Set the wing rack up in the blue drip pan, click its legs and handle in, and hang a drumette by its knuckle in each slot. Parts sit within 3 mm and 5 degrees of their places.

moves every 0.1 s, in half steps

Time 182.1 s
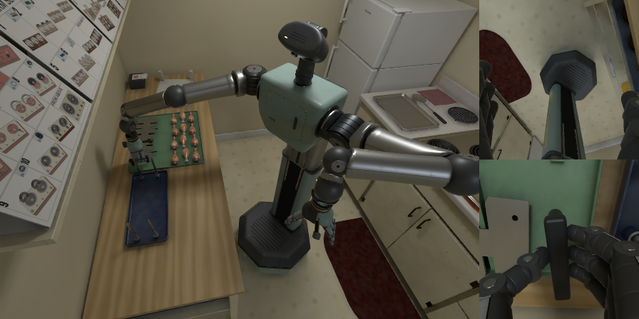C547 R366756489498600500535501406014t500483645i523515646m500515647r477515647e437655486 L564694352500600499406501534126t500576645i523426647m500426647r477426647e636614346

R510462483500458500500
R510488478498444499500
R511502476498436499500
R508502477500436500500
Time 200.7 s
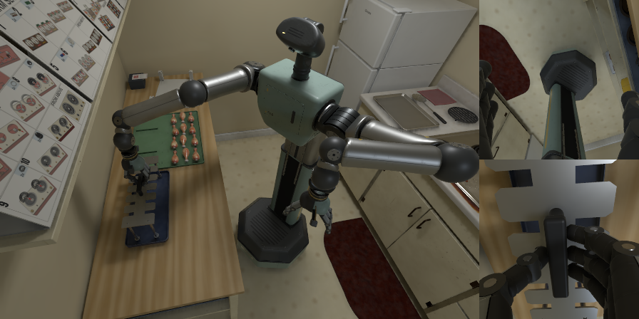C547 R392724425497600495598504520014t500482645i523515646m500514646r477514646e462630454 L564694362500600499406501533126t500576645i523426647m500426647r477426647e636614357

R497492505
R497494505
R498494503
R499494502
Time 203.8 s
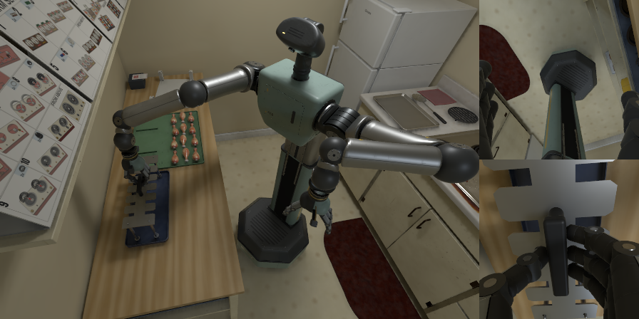C547 R392724425497600494598504520015t500482645i523515646m500514646r477514646e462630454 L564694361500600499406501533126t500576645i523426647m500426647r477426647e637614357

R497494505497496501500
R497492505
R500492507500500500500
R502494508500502500500
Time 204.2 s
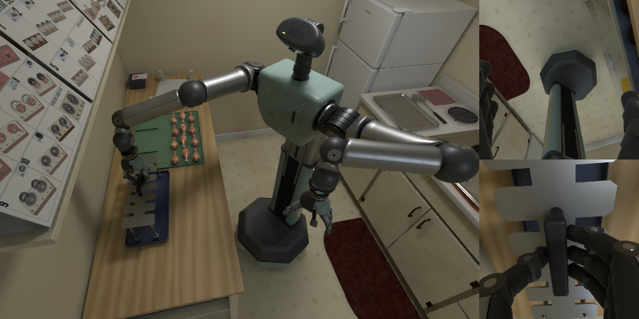C547 R391724425497600494598504521015t500482645i523515646m500514646r477514646e461631454 L564694361500600499406500533126t500576645i523426647m500426647r477426647e636614357

R504494509
hold
R502494508497502501500
R502494508496502500500
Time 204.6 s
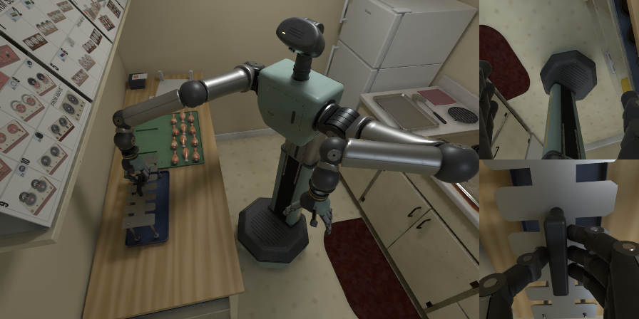C547 R392724425497600493598504520015t500482645i523515646m500514646r477514646e462630454 L564694361500600499406501533126t500576645i523426647m500426647r477426647e636614357

hold
R500494507
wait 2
R500490507
R500490507498500499500
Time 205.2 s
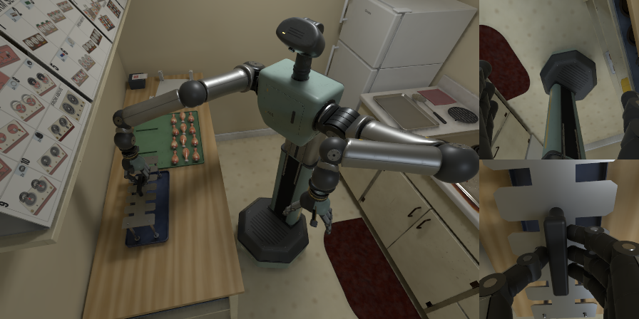C547 R392725425497600492598504520015t500482645i523515646m500514646r477514646e462630454 L564694361500600499406501533126t500576645i523426647m500426647r477426647e636614357

R502490508
R504490509498502499500
R507490508498504499500
R507492508
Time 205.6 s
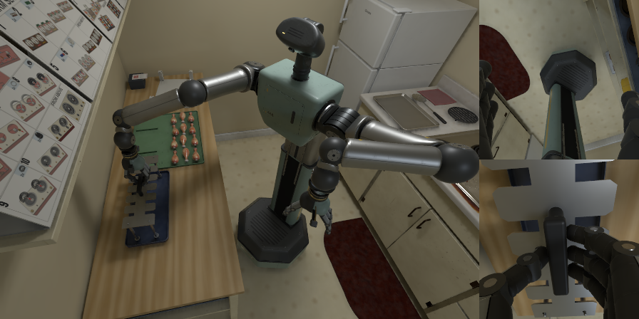C547 R392724425498600491598503519015t500482645i523515646m500514646r477514646e462629454 L564694361500600499406501533126t500576645i523426647m500426647r477426647e637614357

R503492506
R499492506499498502500
R497494505499496502500
R495494504498496499500
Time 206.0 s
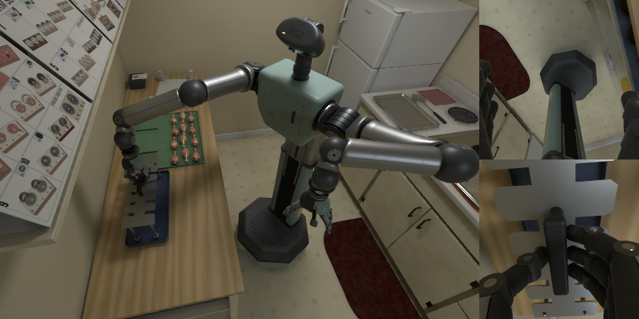C547 R392724425498600492598504520015t500482645i523515646m500514646r477514646e462630454 L564694362500600499406500533126t500576645i523426647m500426647r477426647e637614357

R494494506498496499500
hold
R499494509
R501492510500502500500
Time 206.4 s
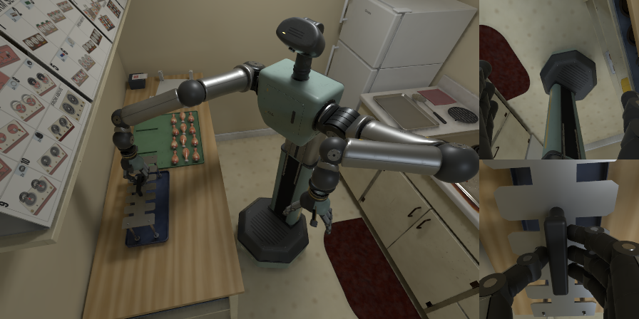C547 R391724425498600491598503522015t500482645i523515646m500514646r477514646e461630455 L564694361500600499406500533126t500576645i523426647m500426647r477426647e636614357

R504492509
R504494509499502502500
R504494509497502501500
R502496508496502500500
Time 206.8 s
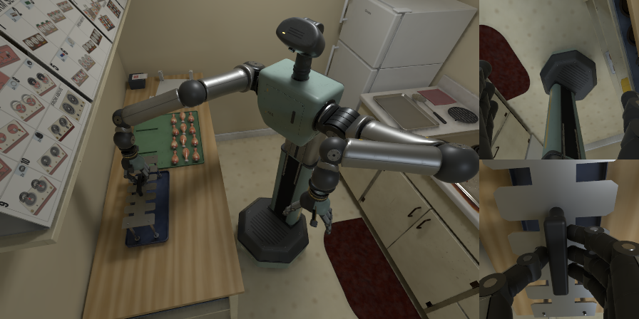C547 R392724425498600491598504520015t500482645i523515646m500514646r477514646e462630454 L564694361500600499406501533126t500576645i523426647m500426647r477426647e636614357

hold
hold
hold
R500496507498500499500
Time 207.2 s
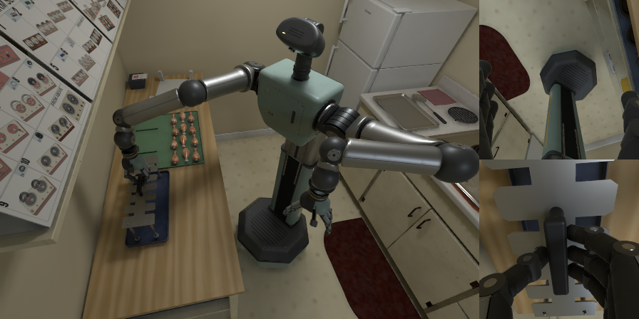C547 R392725425498599490598504520015t500482645i523515646m500514646r477514646e461630455 L564694361500600499406501533126t500576645i523426647m500426647r477426647e636614357

R500500507
R500502507496500500500
R500502507
hold
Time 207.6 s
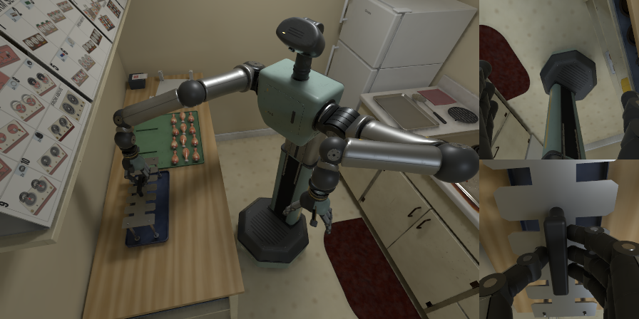C547 R391726426499599488598504520015t500482645i523515646m500514646r477514646e461631455 L564694362500600499406501533126t500576645i523426647m500426647r477426647e636614357

hold
hold
R501502505t500517493i500495498m500488495r500494498
Rt500511497i500505502m500497500r500502501
Rt500487505i500535506m500516504r500530506
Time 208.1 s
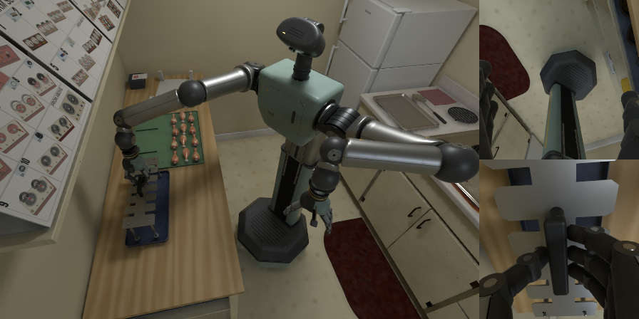C547 R391726426499599488598504520015t500482646i523516646m500515646r477515647e461631455 L564694362500600499406500533126t500576645i523426647m500426647r477426647e636614356

Rt500460505i500561499m500541505r500568496
Rt500447500i500572485m500548502r500572488
Rt500457497i500550483m500539497r500558478
Rt500472494m500526494
